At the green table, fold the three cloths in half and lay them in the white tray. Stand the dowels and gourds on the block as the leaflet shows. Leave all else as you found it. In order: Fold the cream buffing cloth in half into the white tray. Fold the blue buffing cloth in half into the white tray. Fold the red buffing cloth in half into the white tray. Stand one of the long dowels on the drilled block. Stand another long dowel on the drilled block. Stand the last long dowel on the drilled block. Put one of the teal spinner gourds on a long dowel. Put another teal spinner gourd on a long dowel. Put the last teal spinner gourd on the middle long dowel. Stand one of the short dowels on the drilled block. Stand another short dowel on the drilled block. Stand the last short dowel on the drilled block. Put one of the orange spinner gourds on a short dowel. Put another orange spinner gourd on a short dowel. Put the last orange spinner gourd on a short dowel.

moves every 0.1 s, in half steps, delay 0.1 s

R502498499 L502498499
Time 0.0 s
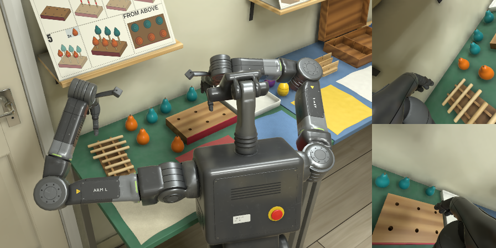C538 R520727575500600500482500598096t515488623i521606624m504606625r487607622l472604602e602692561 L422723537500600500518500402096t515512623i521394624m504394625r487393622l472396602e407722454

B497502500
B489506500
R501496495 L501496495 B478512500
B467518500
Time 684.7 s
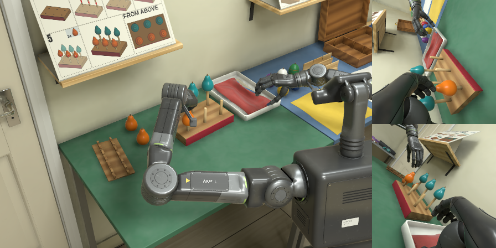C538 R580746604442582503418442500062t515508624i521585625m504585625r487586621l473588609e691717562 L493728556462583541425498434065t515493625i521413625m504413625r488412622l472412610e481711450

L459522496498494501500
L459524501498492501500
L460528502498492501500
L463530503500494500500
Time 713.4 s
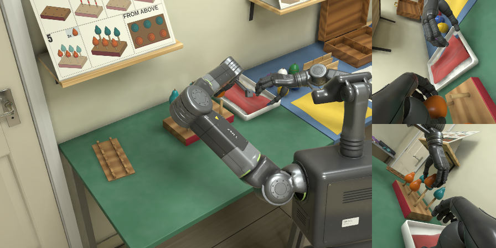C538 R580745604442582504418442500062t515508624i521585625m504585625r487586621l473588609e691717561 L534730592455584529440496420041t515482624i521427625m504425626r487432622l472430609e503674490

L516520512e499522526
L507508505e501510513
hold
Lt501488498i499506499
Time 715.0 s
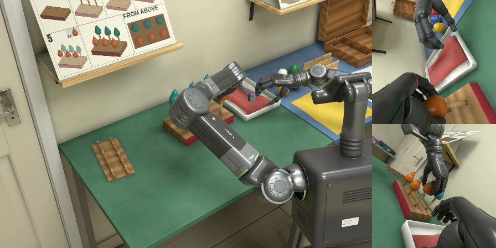C538 R580745605442582503418442500062t515508624i521585625m504585625r487586621l473588609e691717561 L537736595455584530440497420041t515482625i521427625m504425626r487432622l472430609e502681496

hold
hold
hold
hold
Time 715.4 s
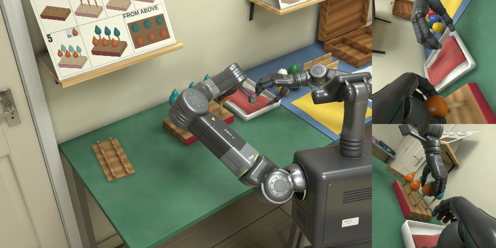C538 R580745604442582503418442500062t515508624i521585625m504585625r487586621l473588609e691717561 L537737595455584530440496420041t516482625i521427625m504426626r487432622l472430609e502681497

L501498497
L499500498
L500502500
L502502499
L503502498
L501502497
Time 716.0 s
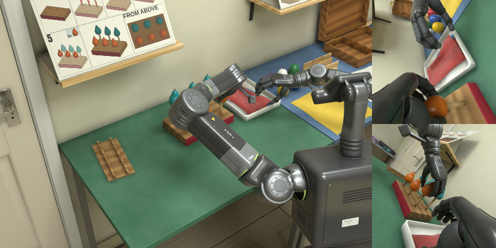C538 R580746605442582503418442500062t515508624i521585625m504585625r487586621l473588609e691717561 L537737595455584530440497420041t516482625i521427625m504426626r487432622l472430609e501681497

L501502497
hold
hold
hold
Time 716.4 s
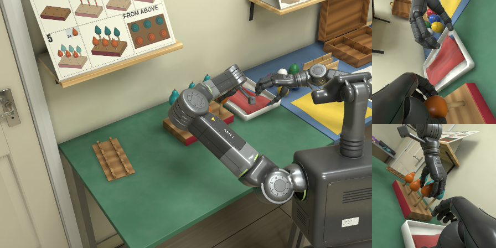C538 R580745604442582503418442500062t515508624i521585625m504585625r487586621l473588609e691717561 L537738595455584530440497420041t516482625i521427625m504426626r487432622l472430609e501681497

L502502499t499489498
L502506499
L501508497
L499508498
L499510498
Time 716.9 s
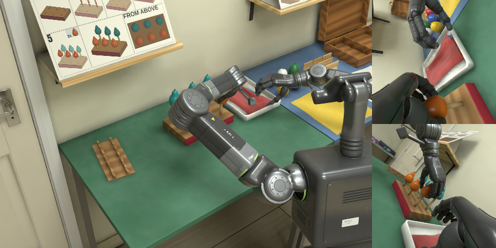C538 R580746605442582503418442500062t515508624i521585625m504585625r487586621l473588609e691717561 L537740595455584530440497420041t515483624i521427625m504426626r487432622l472430609e501682497

L501510497
L501510497
L501510497
L502510499
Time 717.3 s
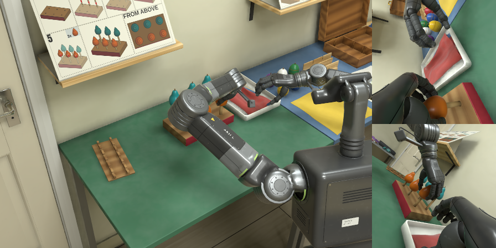C538 R580745604442582503418442500062t515508624i521585625m504585625r487586621l473588609e691717561 L537742595455584530440497420041t515483624i521427625m504426626r487432622l472430609e501683497

L502510499
L502508499
L501508497
L501504497
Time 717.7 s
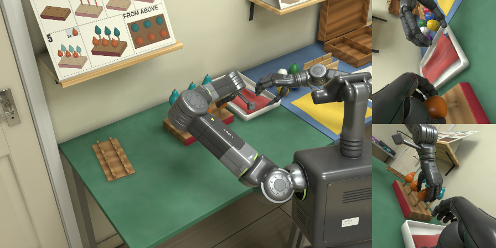C538 R580746604442582503418442500062t515508624i521585625m504585625r487586621l473588609e691717561 L537745595455584530440497420041t515483624i521427625m504426626r487432622l472430609e501683498

L501502497t501488498
L502502499
hold
hold
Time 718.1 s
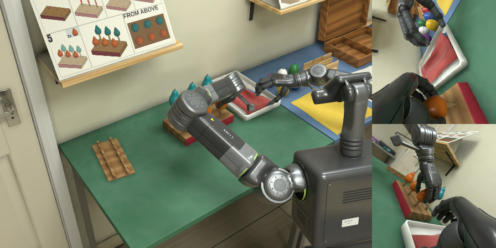C538 R580745604442582503418442500062t515508624i521585625m504585625r487586621l473588609e691717561 L537746595455584530440497420041t515482624i521427625m504426626r487432622l472430609e501684498

hold
Lt501494499i500503499m500503499
Lt499500500i500501500m500501500
Lt500501500i500499500m500499500r500499500l500499500
Lt500501500i500498500m500498500r500498500l500498500
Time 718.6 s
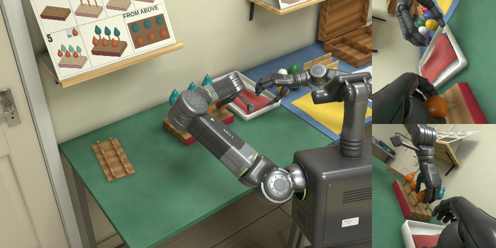C538 R580745604442582503418442500062t515508624i521585625m504585625r487586621l473588609e691717561 L537746595455584530440497420042t516483624i521427625m504425626r487432622l472430609e501684498

Lt500502500i500497500m500497500r500497500l500497500
Lt500502500i500497500m500497500r500496500l500496500
Lt500507500i500491500m500492500r500488500l500487500
Li500491500m500492500r500487500l501488500
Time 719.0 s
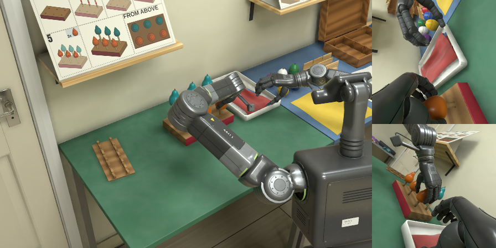C538 R580746604442582503418442500062t515508624i521585625m504585625r487586621l473588609e691717561 L537746595455584530440497420047t515486624i521424625m504422626r487429622l472427609e501684498

Lr500489500
hold
Ll500498500
hold
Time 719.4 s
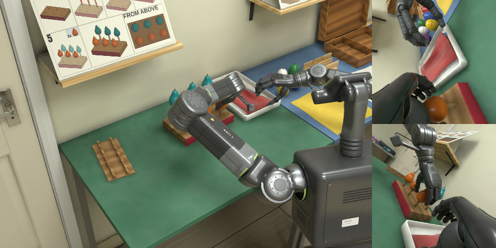C538 R580745604442582503418442500062t515508624i521585625m504585625r487586621l473588609e691717561 L537746595455584530440497420062t515492624i521415625m504415626r487415622l473414609e501684498

Ll500498500
Ll500499500
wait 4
L501484497
L502470496
L505454493
L508446491
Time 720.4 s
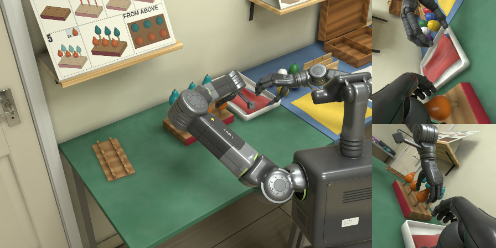C538 R580746605442582503418442500062t515508624i521585625m504585625r487586621l473588609e691717562 L537743594455584530440497420062t515492624i521415625m504415626r487415622l473413609e501683498

L510442490
L512444489
L512454489
L510468490
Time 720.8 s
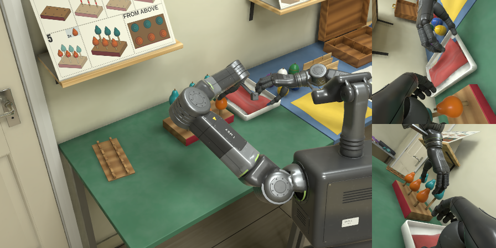C538 R580745604442582503418442500062t515508624i521585625m504585625r487586621l473588609e691717562 L539732593455584530440497420062t515492624i521415625m504415626r487415622l473413609e502679495

L506482494
hold
hold
hold
R504494495t500495500i500506500m500506500r500506500l500502500 L502492487501502502500t500505500i500494500m500495499r500494500l500495499
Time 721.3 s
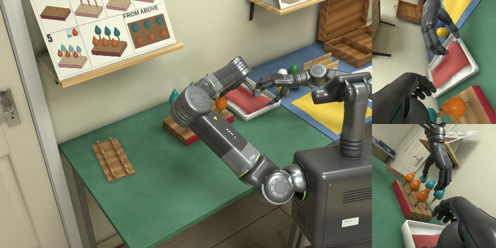C538 R580746605442582503418442500062t515508624i521585625m504585625r487586621l473588609e691717562 L540729592455584530440497420062t515492624i521415625m504415626r487415622l473413609e503677494

R508488493t500489500i500511500m500512500r500512500l500507498 L503486473t500511500i500489500m500489499r500488500l500490497e489504485
R513484490t500484500i500516500m500516500r500513500l500511496e512504497 L504480459501504502500t500516500i500484500m500484500r500484500l499487495
R516482488t500484499m500516500r500516500l500513494e514506496 L504476451501506502500t500516498i500485499m500484500r500486500l500489495
R517482486i500507499l499510495e516504495 L501476446501506502500t500510498m500489500l500492496
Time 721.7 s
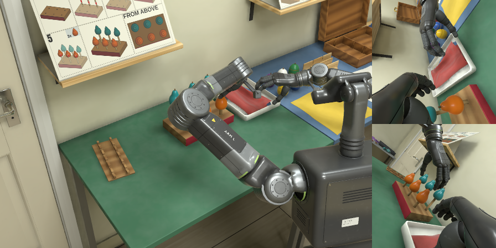C538 R582744604442582504418442500083t515498625i521597626m504596626r487596622l473594607e693716561 L540727587455583531439496421083t515502625i521404626m504405625r487404622l472403606e501677490

R516478488i500504499e515500494 L499478445503506501500i500496499r500494500
R515482487e513502495 L493486444501506502500
R516480488e514500496 L487492445502506503500
R516482488e516500495 L484496444501506502500
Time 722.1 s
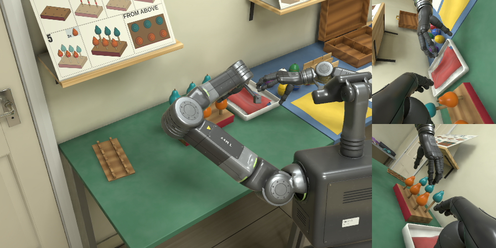C538 R585740601442582504418442500096t515488623i521603625m504606626r487607622l472604602e697716560 L539723577455582535435497424096t515512623i521394624m504394625r487394622l472396602e496678481

R516480488e514502496 L481498446501506502500
R516478488e513500495 L476496447501506502500
R518480487e513502495 L475498445501506502500
R515480487e513502495 L473498449501504502500
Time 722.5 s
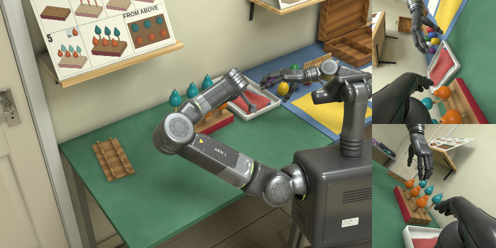C538 R588737599442582504418442500096t515488623i521604625m504606626r487607622l472604602e701716559 L535722566456581538432497427096t515512623i521394624m504394625r487393622l472396602e490685470

R516482488e513502495 L470498452501504502500
R516482488e513502495 L469498453499504503500
R516480488e513500495 L467498454501504502500
R516480488e513498495 L465498455501504502500
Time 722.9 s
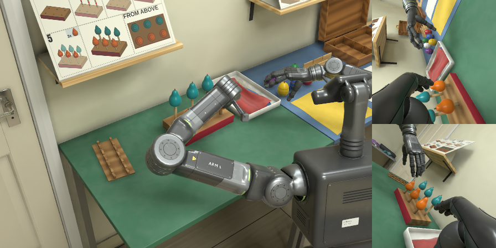C538 R591733597442582504418442500096t515488623i521604625m504606626r487607622l472604602e704716557 L529722556456580540429497429096t515512623i521394624m504394625r487393622l472396602e485694460

R516480488 L464498458501504502500
R515484489 L471498466
R512488493 L480498477499502503500
L491498489
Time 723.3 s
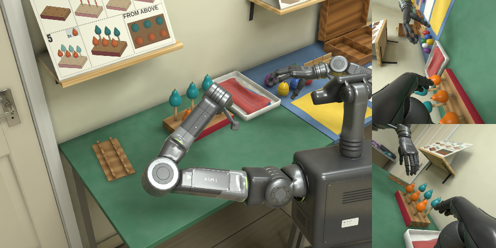C538 R594730595442582504418442500096t515488623i521604625m504606626r487607622l472604602e707715556 L522722548457580543427497431096t515512623i521394624m504394625r487393622l472396602e482706452

L498496497500500500500
hold
hold
R501496497
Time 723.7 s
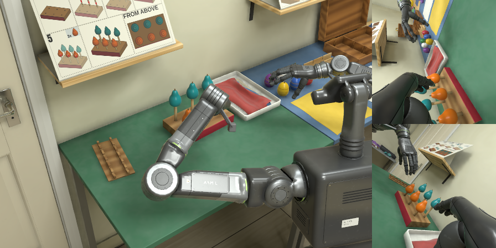C538 R595729595442582503418442500096t515488623i521604625m504606626r487607622l472604602e707715556 L520722547457579543427497432096t515512623i521394624m504394625r487393622l472396602e481709451

hold
hold
hold
hold
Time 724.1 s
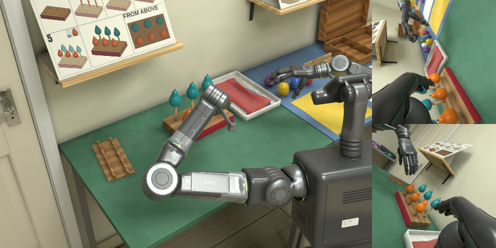C538 R594729595442582503418442500096t515488623i521604625m504606626r487607622l472604602e707715556 L520722547457579542427497431096t515512623i521394624m504394625r487393622l472396602e482708451

hold
hold
hold
hold
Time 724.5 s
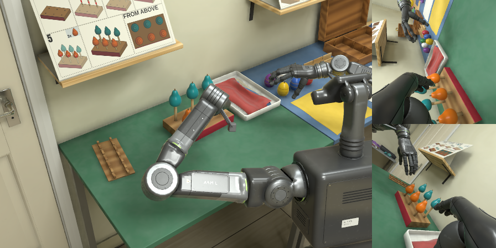C538 R594729595442582503418442500096t515488623i521604625m504606626r487607622l472604602e707715556 L520722547457579542427497431096t515512623i521394624m504394625r487393622l472396602e482708451

hold
hold
hold
hold
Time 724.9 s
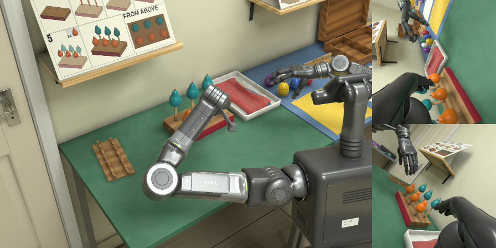C538 R594729595442582503418442500096t515488623i521604625m504606626r487607622l472604602e707715556 L520722547457579542427497431096t515512623i521394624m504394625r487393622l472396602e482708451

done
